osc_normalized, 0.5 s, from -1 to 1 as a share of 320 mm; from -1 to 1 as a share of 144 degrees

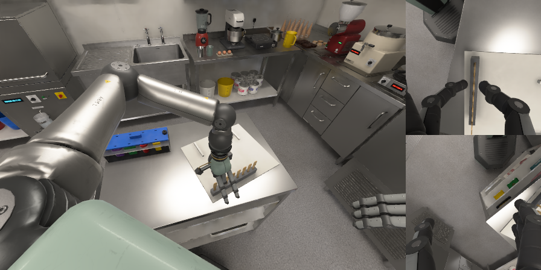R 378 -306 367, 0 0 -100, 0 100 0, 126, tips 0 -75 145, 23 74 147, 0 74 147, -23 74 147. L 440 116 144, -5 -4 -100, 61 79 -6, 17, tips 0 18 145, 23 -102 129, 0 -17 146, -23 -103 129. Base. Head 25 47. Camera 127 32 750, 61 29 -74, 43 -90 0

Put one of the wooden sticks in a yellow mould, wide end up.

[-0.001, 0.001, 0.000, 0.000, 0.000, 0.000, -1.00, 0.000, 0.000, 0.000, 0.000, 0.000, 0.000, 0.000, 0.000, 0.000, 0.000, 0.000, 0.000, 0.000, -0.023, -0.012, 0.000, -0.001, 0.008, 0.72, 0.000, 0.000, 0.000, 0.000, 0.000, 0.000, 0.000, 0.000, 0.000, 0.000, 0.000, 0.000, 0.000, 0.000, 0.000, 0.000, 0.000]
